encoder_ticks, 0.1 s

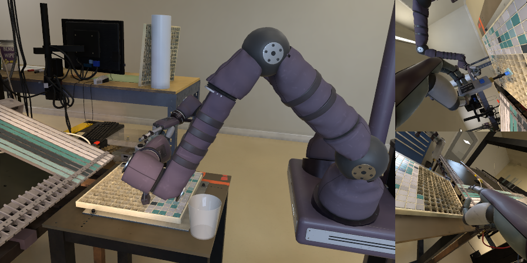R joints -10 50 -39 98 -88 -63 39, 701 -191 66, 22 32 -92, 51 77 39, 0, tips 27 84 93, 27 159 110, 5 31 67, -8 30 61, -22 30 56. L joints -4 39 -32 110 -100 -90 -51, 640 137 184, 73 -66 -20, 65 75 -11, 23, tips 16 -22 140, 24 -60 141, 7 -60 141, -9 -36 58, -23 -35 52. Torso joints 452. Camera 307 973 526, 19 -94 -29, -98 -21 5
1934,2616,1604,3160,1041,1326,2492,0,27,84,93,27,159,110,5,31,67,-8,30,61,-22,30,56,2004,2497,1688,3303,907,1022,1464,23,16,-22,140,24,-60,141,7,-60,141,-9,-36,58,-23,-35,52,452

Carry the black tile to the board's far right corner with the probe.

1898,2658,1632,3111,1043,1355,2524,0,27,84,92,27,159,111,5,31,67,-8,30,61,-22,30,56,1996,2489,1712,3340,1062,1103,1451,8,16,-39,136,23,-51,138,6,-52,138,-9,-37,58,-23,-35,52,452
